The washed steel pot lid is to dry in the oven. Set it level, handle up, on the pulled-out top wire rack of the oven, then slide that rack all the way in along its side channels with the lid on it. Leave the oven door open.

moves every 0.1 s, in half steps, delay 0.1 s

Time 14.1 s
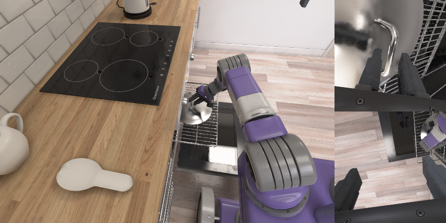C552 R606553378500600500402500519094e631532318 L532700423441579516423438517028e554597368

L568466485512488494500
L572492486519482492500
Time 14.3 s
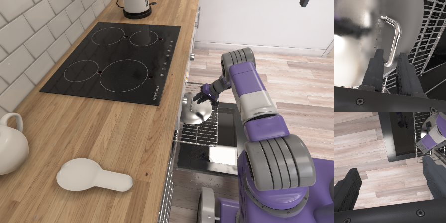C552 R606553378500600500402500519094e631532318 L539695421442579517421439512016e556591368

L571514488523478490500
L570524489524476489500
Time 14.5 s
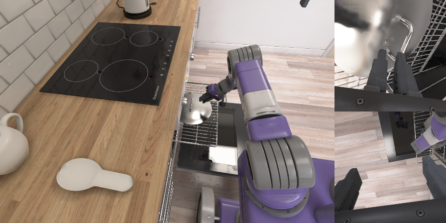C552 R606553378500600500402500519094e631532318 L547695420443580519419441502015e560589367

L569526491527476488500e535514498
L567526490527476488500
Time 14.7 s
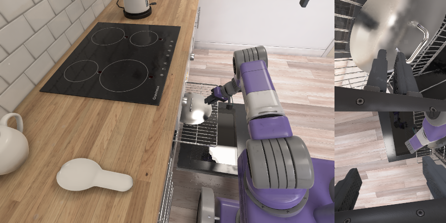C552 R606553378500600500402500519094e631532318 L554698419444580522417445489015e565590367

L567526490524476489500
L569524491526478487500
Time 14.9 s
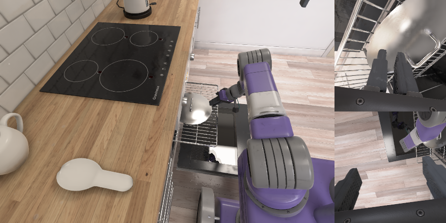C552 R606553378500600500402500519094e631531318 L561701417446580525416451476015e569592367

L569524491527478488500
L567524490527476488500
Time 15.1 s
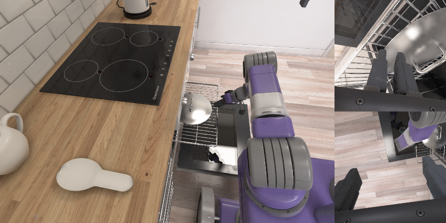C552 R606553378500600500402500519094e631531318 L569704416447580528417458464015e574594366

L562526490527476488500
L548530495524476489500
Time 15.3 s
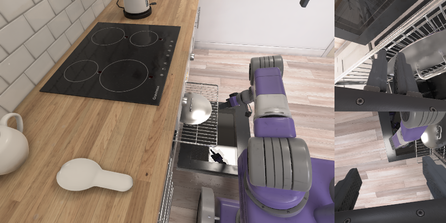C552 R606553378500600500402500519094e631531318 L576706415448579532419465453015e580596365

L531536497524476489500
L513542500527476488500
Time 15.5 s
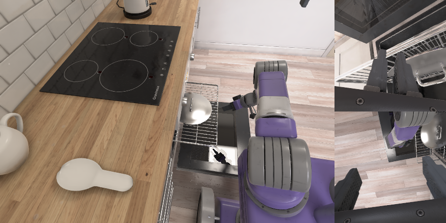C552 R606553378500600500402500519094e631531318 L581710415448578534423473443015e584600364

L500544503527478488500
L492546504524480489500
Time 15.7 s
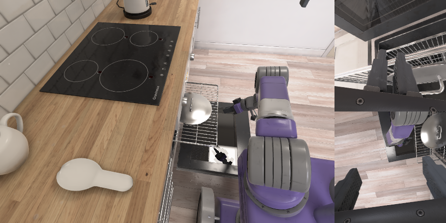C552 R606553378500600500402500519094e631531318 L582714415448577537427483434015e587605362

L489542504522482489500e498542493
L490534502519484492500e495536493
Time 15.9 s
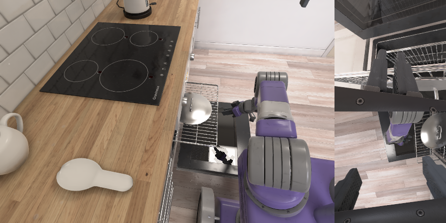C552 R606553378500600500402500519094e631531318 L581720415448576540432492427015e588609361

L493522502512490494500
L497512500505496497500
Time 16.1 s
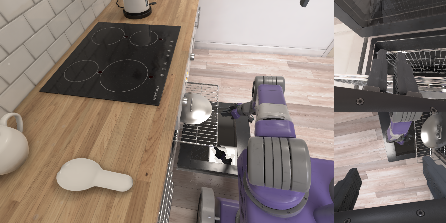C552 R606553378500600500402500519094e631532318 L580723415448575542436499423015e587614360

L499502502
hold
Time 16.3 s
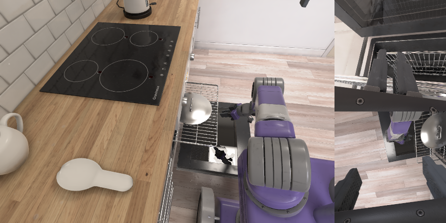C552 R606553378500600500402500519094e631532318 L579724416449575542437500423015e587615360

hold
L485500503
L471500505
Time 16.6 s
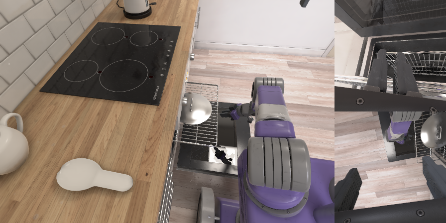C552 R606553378500600500402500519094e631532318 L579724415449575542437500423015e587615360

L465500505
L464500507
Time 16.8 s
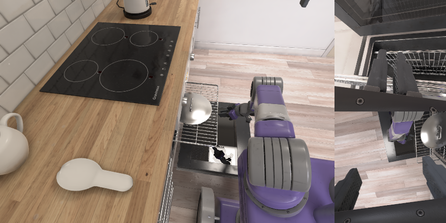C552 R606553378500600500402500519094e631532318 L576724416449575542437500423015e585615361

L457500509
L447500509
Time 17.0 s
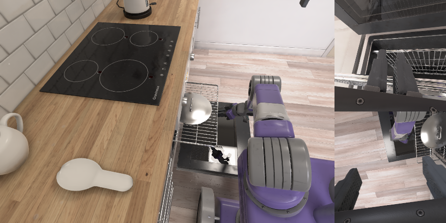C552 R606553378500600500402500519094e631532318 L572724417449575542436500423015e584614362

L434500511
L425500514
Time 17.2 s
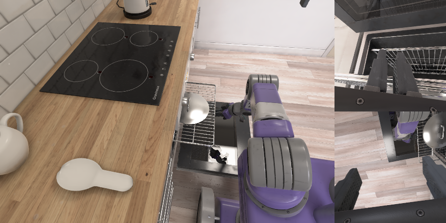C552 R606553378500600500402500519094e631532318 L567724418449575543436500423015e581613363

L422500514
L421498516
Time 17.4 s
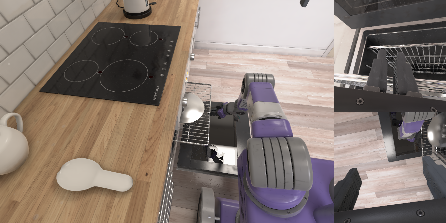C552 R606553378500600500402500519094e631532318 L559724419449575543436500423015e577613364

L419498515
L419498515
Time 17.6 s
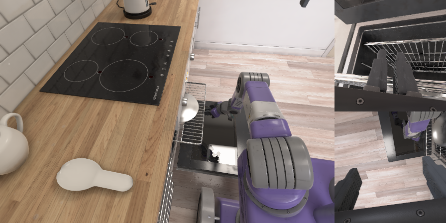C552 R606553378500600500402500519094e631532318 L551724421449575542436500423015e573612365

L422498514
L422498514
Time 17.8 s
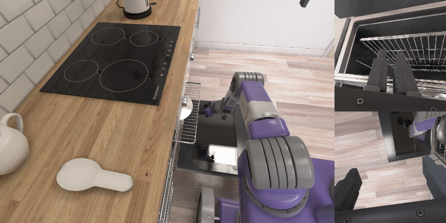C552 R606553378500600500402500519094e631532318 L542724423449575542437501423015e568613365

L422498514
L422498514
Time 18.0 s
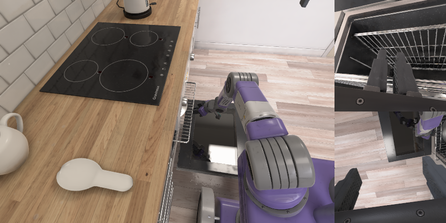C552 R606553378500600500402500519094e631532318 L534724424449575542436500423015e564613366

L428498514
L434498511
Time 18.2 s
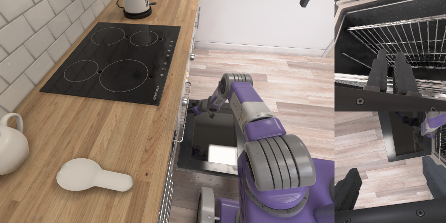C552 R606553378500600500402500519094e631532318 L525724426449575542436500423015e559614366

L447498509
L461498507
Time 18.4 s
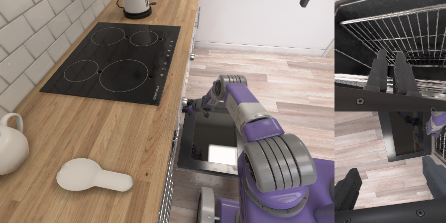C552 R606553378500600500402500519094e631532318 L518724428449575542436500423015e554615365

L482498503
L494498501
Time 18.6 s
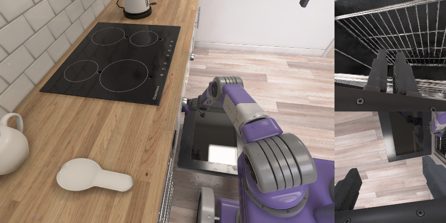C552 R606553378500600500402500519094e631532318 L513724428449575542437500423015e552616365

hold
hold
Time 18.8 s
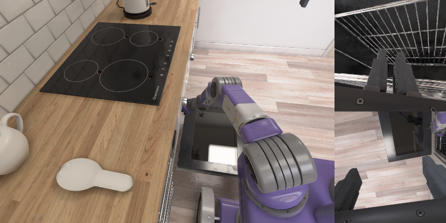C552 R606553378500600500402500519094e631532318 L512724429449575542437500423015e551616365

L497500500
L494500501
L490500502
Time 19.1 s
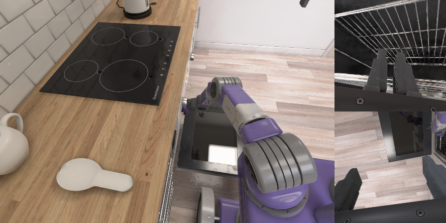C552 R606553378500600500402500519094e631532318 L512724429449575542437500423015e551617365

L488500503
L488500503
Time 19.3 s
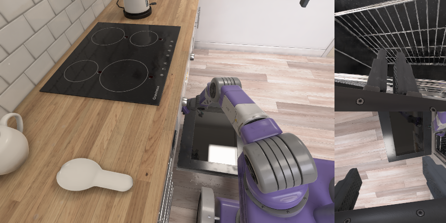C552 R606553378500600500402500519094e631532318 L511724429449575542437500423015e551617364

L489498501
L489498501
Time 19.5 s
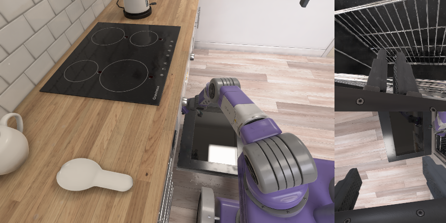C552 R606553378500600500402500519094e631532318 L510724429449575542437500423015e550617364

L488500503
L488498503
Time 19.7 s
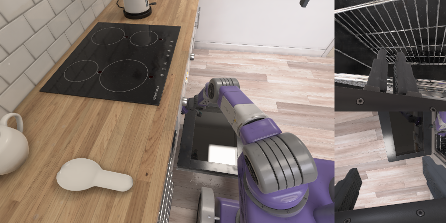C552 R606553378500600500402500519094e631532318 L509724429449575542436501423015e549617364

L482498503500500503500
L500502500500500500500
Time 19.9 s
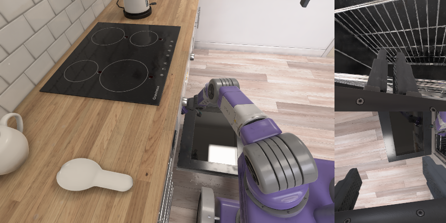C552 R606553378500600500402500519094e631532318 L509724429449575542437501423014e549618364

L500500500500500500500
hold
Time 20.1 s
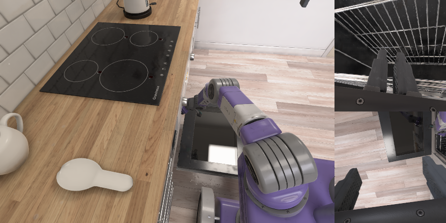C552 R606553378500600500402500519094e631532318 L509724429449575542437501422015e549618364

hold
hold
hold
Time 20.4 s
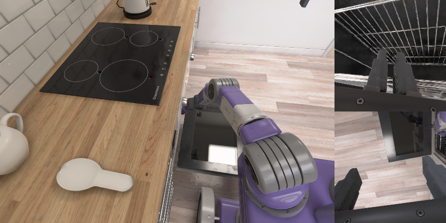C552 R606553378500600500402500519094e631532318 L509724429449575542437501423015e549618364

L501498498500500503500
L515492494
L534484489500500500540
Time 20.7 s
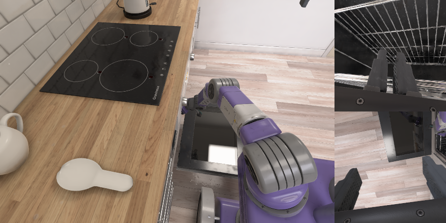C552 R606553378500600500402500519094e631532318 L509724429448575542437500422015e549618364

L557478484500500500540
L567476480500500500540
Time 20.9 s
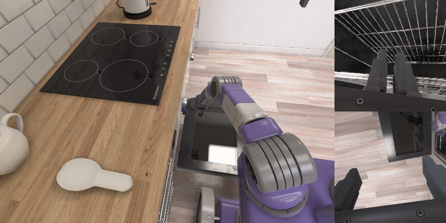C552 R606553378500600500402500519094e631532318 L512722428448574542437500423015e552615365

L577474475500500500540
L581470473500500500540
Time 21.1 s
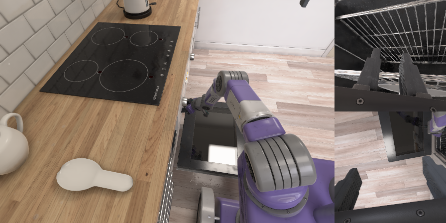C552 R606553378500600500402500519094e631532318 L520720426448574543437500423038e557610366

L584470472500500500540
L582470474499500502528
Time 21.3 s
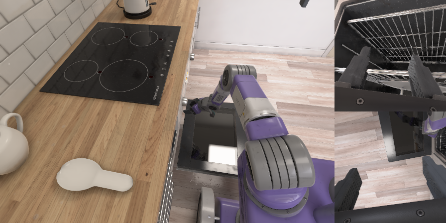C552 R606553378500600500402500519094e630532318 L528716423448574543436501423066e562604367

L574474478
L565478480498498499500
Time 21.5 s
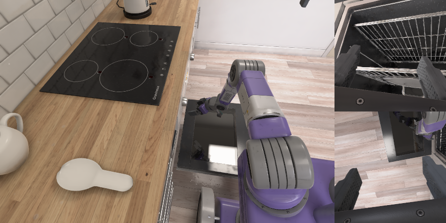C552 R606553378500600500402500519094e631532318 L537713420448574543436500423094e567600367

L548482485
L534488489500500500500
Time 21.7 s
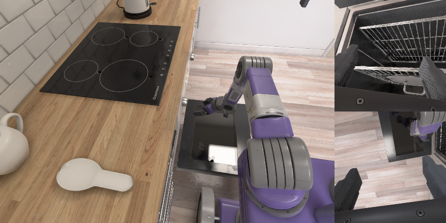C552 R606553378500600500402500519094e631532318 L544710418448574542437500423094e571597367

L515494494
L504498498
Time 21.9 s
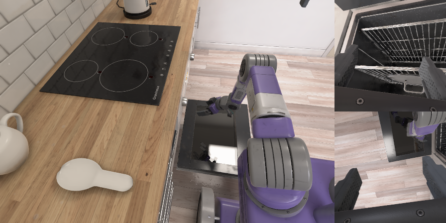C552 R606553378500600500402500519094e631532318 L548709416448574542437500422094e573595366

hold
hold
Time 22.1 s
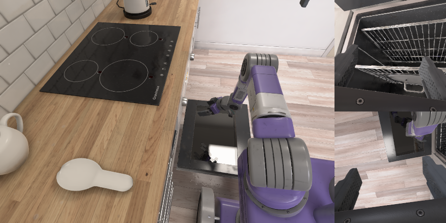C552 R606553378500600500402500519094e631532318 L549709416448574542437500423094e574594366

hold
hold
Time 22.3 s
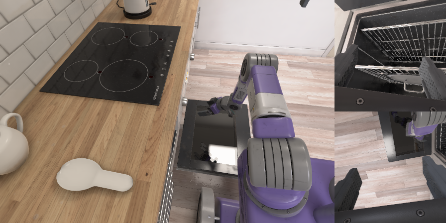C552 R606553378500600500402500519094e631532318 L549709416448574542437500423094e574595366

hold
hold
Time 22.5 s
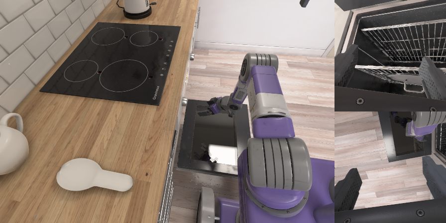C552 R606553378500600500402500519094e631532318 L549709416448574542437500423094e574595366

hold
hold
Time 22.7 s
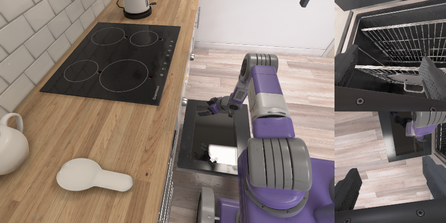C552 R606553378500600500402500519094e631532318 L549709416448574542437500423094e574595366

done
